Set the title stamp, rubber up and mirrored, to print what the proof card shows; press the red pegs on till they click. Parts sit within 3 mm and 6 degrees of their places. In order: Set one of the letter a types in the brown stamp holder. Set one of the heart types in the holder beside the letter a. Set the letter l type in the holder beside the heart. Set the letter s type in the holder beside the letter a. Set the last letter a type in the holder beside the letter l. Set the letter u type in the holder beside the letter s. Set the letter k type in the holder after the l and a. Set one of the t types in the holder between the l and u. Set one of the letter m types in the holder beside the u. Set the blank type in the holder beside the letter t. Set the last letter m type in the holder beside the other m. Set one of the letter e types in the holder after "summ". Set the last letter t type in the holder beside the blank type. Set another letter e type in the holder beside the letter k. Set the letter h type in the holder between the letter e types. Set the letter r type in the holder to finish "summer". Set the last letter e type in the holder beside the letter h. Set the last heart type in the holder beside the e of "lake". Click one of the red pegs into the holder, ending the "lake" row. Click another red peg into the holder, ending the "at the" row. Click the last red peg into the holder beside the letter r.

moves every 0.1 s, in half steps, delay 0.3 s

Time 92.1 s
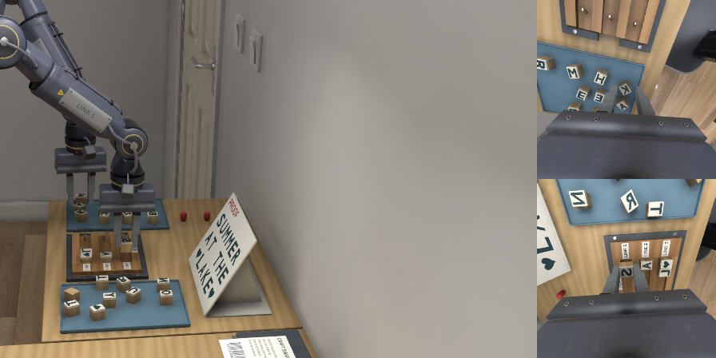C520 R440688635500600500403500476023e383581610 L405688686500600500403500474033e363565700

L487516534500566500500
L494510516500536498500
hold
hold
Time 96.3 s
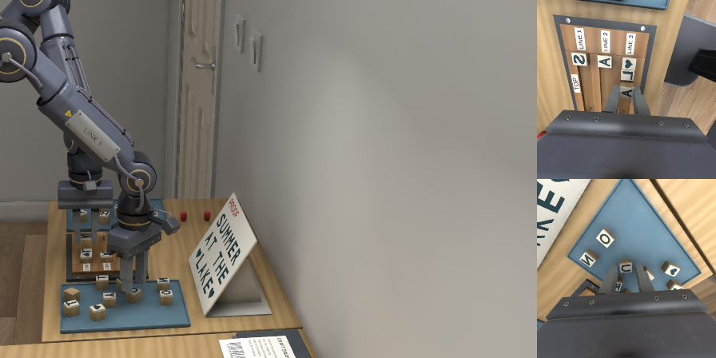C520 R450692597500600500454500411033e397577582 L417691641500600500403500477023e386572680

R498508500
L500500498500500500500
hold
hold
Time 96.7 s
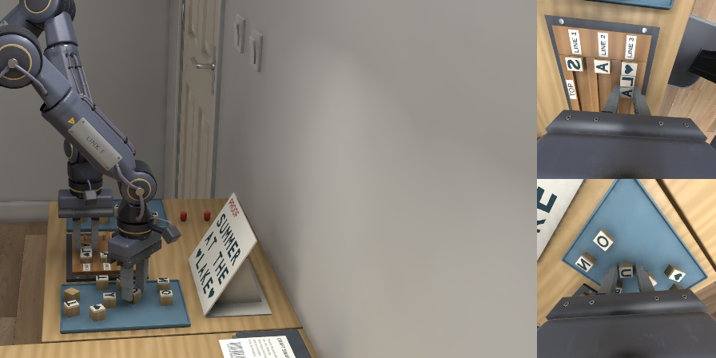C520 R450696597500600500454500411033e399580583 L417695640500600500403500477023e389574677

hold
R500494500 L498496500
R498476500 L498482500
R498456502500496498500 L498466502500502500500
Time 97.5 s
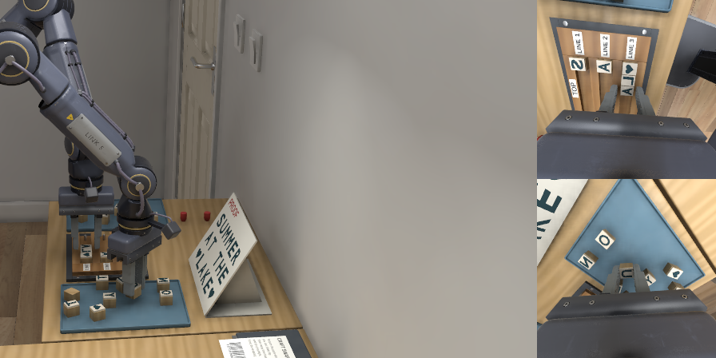C520 R450693597500600500455500411023e397577582 L418692640500600500403500477033e388572679

R479490570500396500500 L477498578500540500500
R479496570500392500500 L477498578500542500500
R479500570500394500500 L479500576500540500500
R481500572502394500500 L479500578500540500500
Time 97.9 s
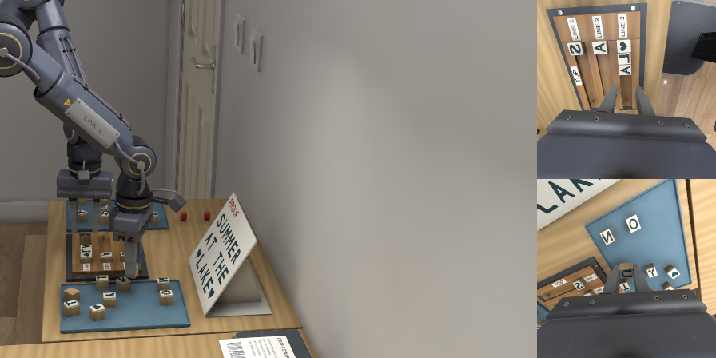C520 R448686606500600500498500400023e395575582 L415688649500600500400500494033e381569687

R479500572502394500500 L477498578500540500500
R479498570500394500500 L477500578502542500500
R479504568500396500500 L479506576502540500500
R481508566502398500500 L479512574500538500500
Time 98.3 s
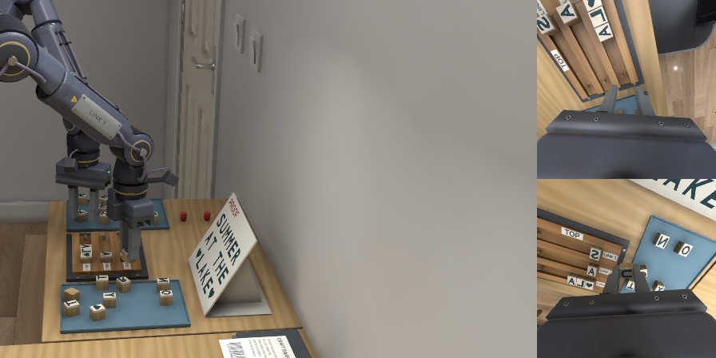C520 R444686621500600500568500427023e397577583 L411688665500600500403500523033e372568698

R483514556502416500500 L481516560500532500500
R487514540500438500500 L485516544500524500500
R494510520500466498500 L494510522502514500500
L498502506
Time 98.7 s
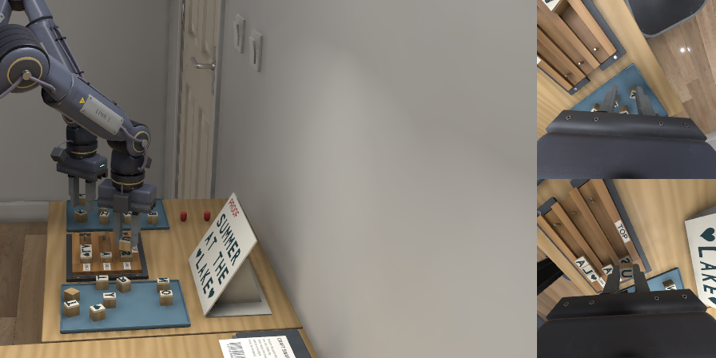C520 R440687635500600500600500493023e400582586 L406689682500600500413500550033e364568706

hold
R498498498
R498500498
R498510498 L500504498
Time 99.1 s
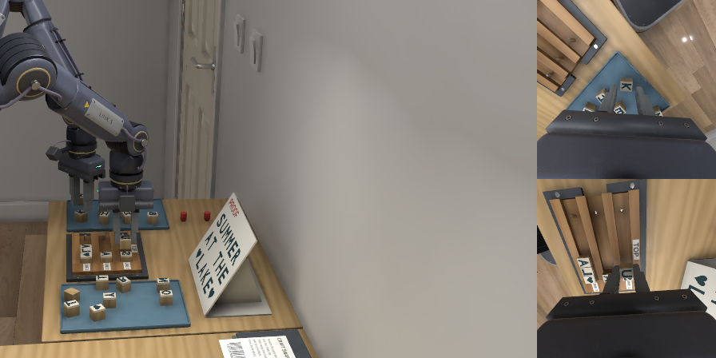C520 R438689641500600500597500523023e402585588 L405691688500600500420500560033e363569708

R500520498500498500500 L500508498
R500526496 L500514498
R500524492 L498518500
R500516490 L498520500
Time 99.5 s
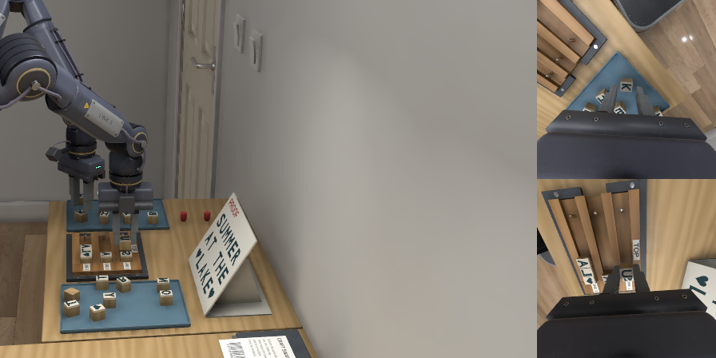C520 R438691641500600500597500523023e402585588 L405692688500600500420500559033e363570708

R500510492500500500510 L498516498500500498467
R498504494500500500506 L498508498
R498502494 L498502498500500500500
hold
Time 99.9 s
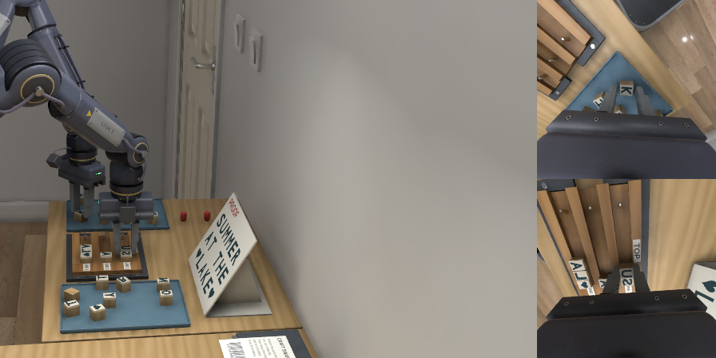C520 R439695640500600500597500523023e403588589 L405696688500600500419500559033e367572709

hold
hold
R498496500 L498496498
R498482498 L498476498
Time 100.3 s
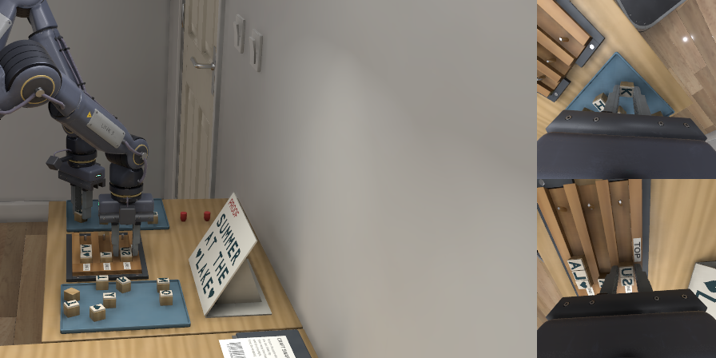C520 R439696639500600500597500523029e404588589 L405697688500600500420500559023e367572709

R498464496 L498454494500498500500
R494458480 L504450474500486500500
R491464460500502500500 L513460446500468500500
R487478430 L526472408500446500500
R482492408500502500500 L530484381500430500500
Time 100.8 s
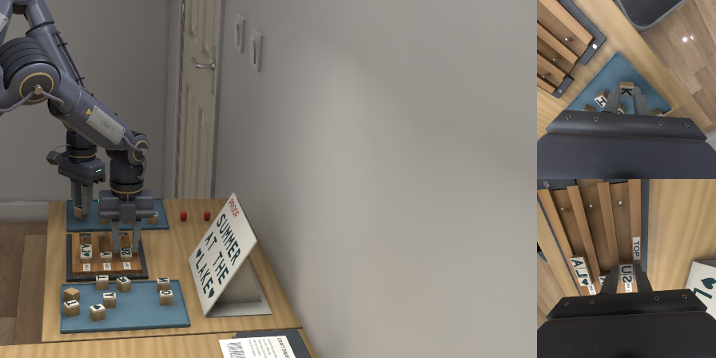C520 R439692639500600500597500523029e403586588 L405692688500600500419500559023e364570708

R478504396500502500500 L535496365500422500500e573510435
R478512396500504500500 L533506367500420500500
R482516416 L526514390500434500500
R487516440 L520516420500452500500
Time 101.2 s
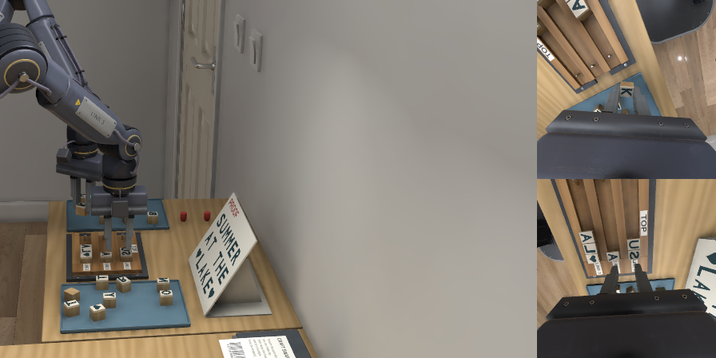C520 R436688627500600500597500522029e400579578 L409686671500600500404500528023e369567700

R491510468 L511510456498472498500
hold
hold
hold
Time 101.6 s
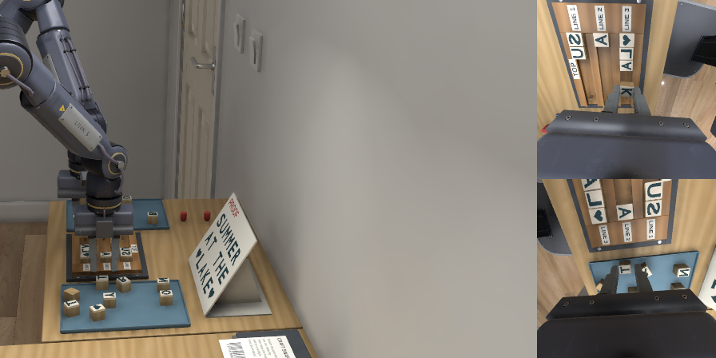C520 R433691609500600500598500521029e398575568 L415689648499600501402499481023e382570685

hold
hold
R500504500 L498510500
R500510500 L498522500
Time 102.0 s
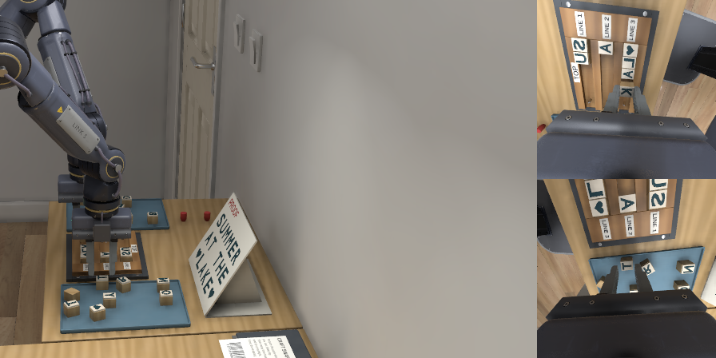C520 R432691608500600500598500521029e398575567 L416689646500600500403500476023e383570684

R500516500 L498526498
R498518500 L500524496
R498518500 L500518494
R498518498500500500471 L500512492500500500510
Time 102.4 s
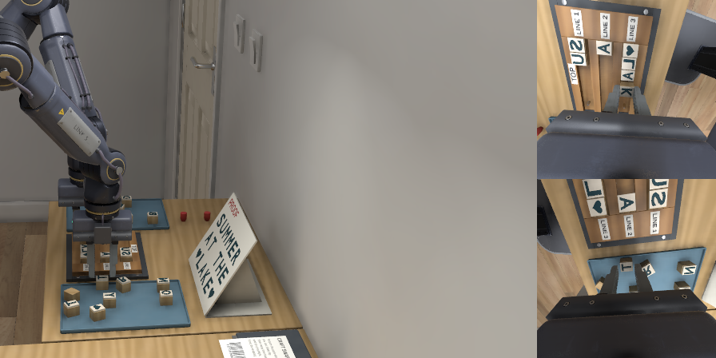C520 R433693608500600500598500521029e398576567 L416692646500600500403500477023e385571684

hold
hold
R498498500
hold
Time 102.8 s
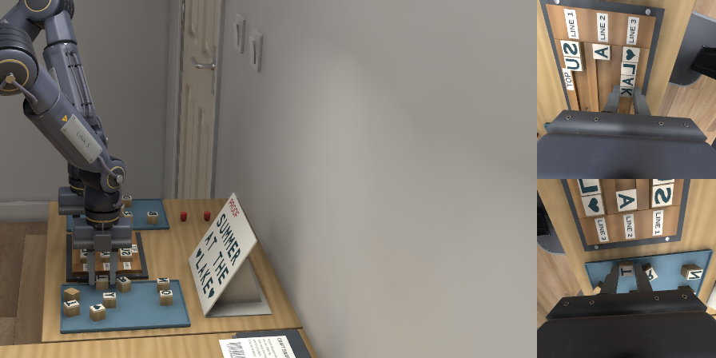C520 R433697608500600500598500521029e400578569 L416696645500600500403500477023e388574682

hold
R498496500 L498496500
R498476500 L498482500
R498456500 L500466502500498500500
R498450500 L504458514500482500500
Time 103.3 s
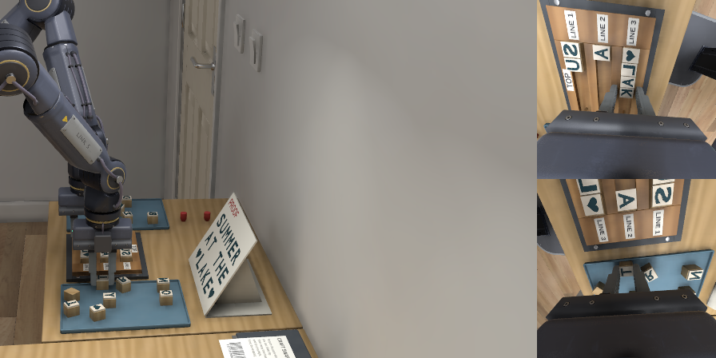C520 R433697608500600500598500521023e400578569 L416696645500600500403500477033e388574681

R498458500500504500500 L509462532500462500500
R498472506500520502500 L517478558500434500500
R498482514500542500500 L525490578500410500500
R496492524500570500500 L528498587500400500500
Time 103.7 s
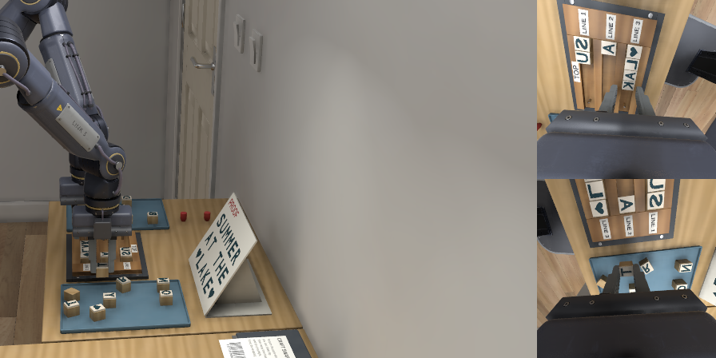C520 R432689608500600500598500520023e397574567 L417689647500600500405500469033e384571683

R493498534500594500500 L528500589500398500500
R493500538500606500500 L528498587500398500500
R493498538500610500500 L528500589502398500500
R493498536500608500500 L528506585502402500500
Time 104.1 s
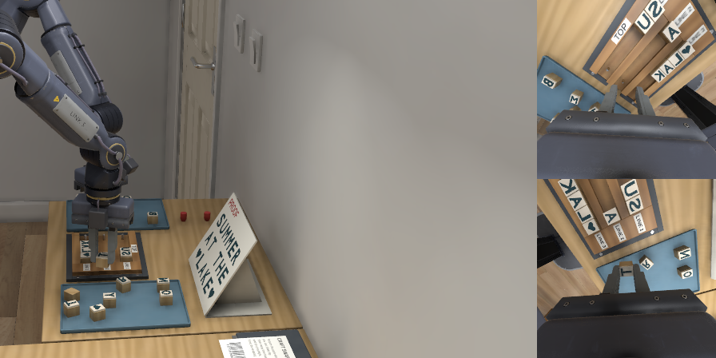C520 R432686611500600500599500483023e395572569 L422688663500600500442500419033e379568687

R493498536500608500500 L526512583500404500500
R493500536500610500500 L521516570500418500500
R493500536500608498500 L515516550500442500500
R493498536500608498500 L508510524502470500500
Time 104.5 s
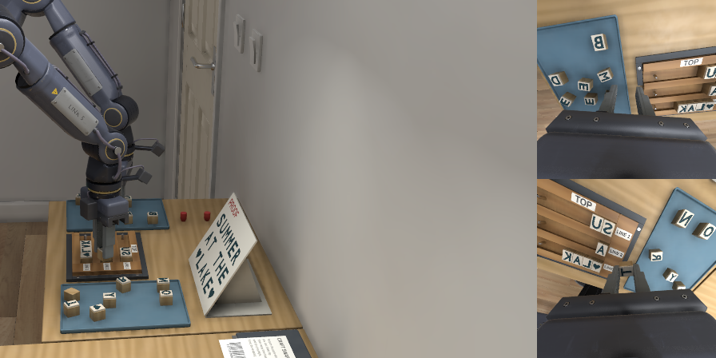C520 R431686619500600500558500418023e391571582 L429689681500600500511500401033e379569689

R493498534500606500500 L502502508
R493498534502608500500e469512563
R493500534502608500500e467514563
R493504538500610498500e467520563
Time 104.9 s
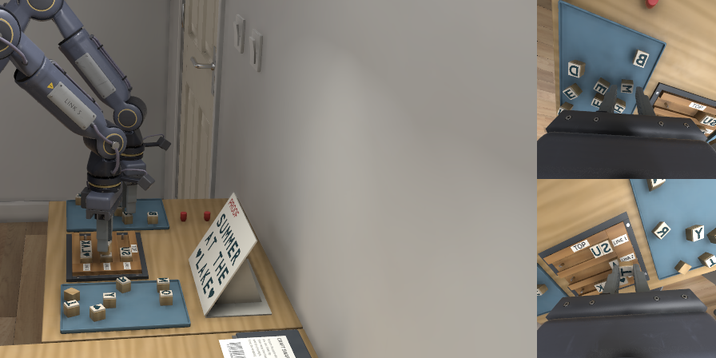C520 R430686627500600500483500401023e385571594 L431691690499600500546500411033e382572691

R493508534500604500500
R495512528500588500500
R496514520500564500500
R496512510500536500500
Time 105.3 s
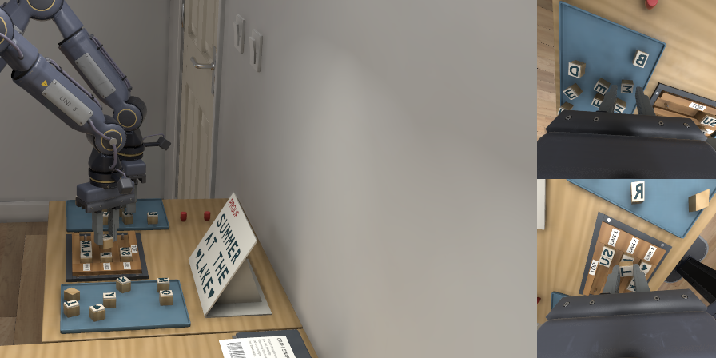C520 R429687635500600500419500441023e378574607 L431691690500600500545500411033e382572691

hold
hold
hold
hold
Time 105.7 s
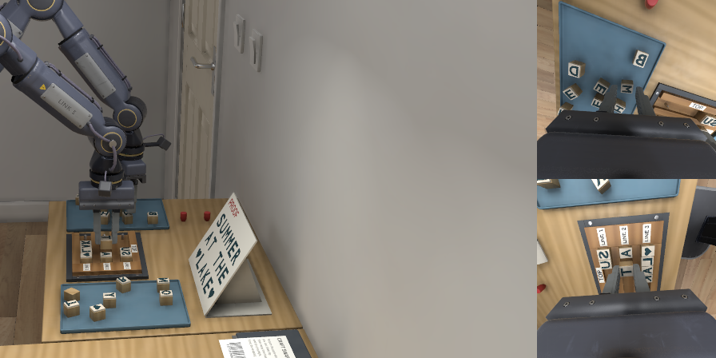C520 R428689639500600500403500477023e375578615 L432691690500600500545500411033e382572690

hold
R498498496
hold
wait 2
R498510498 L498502498
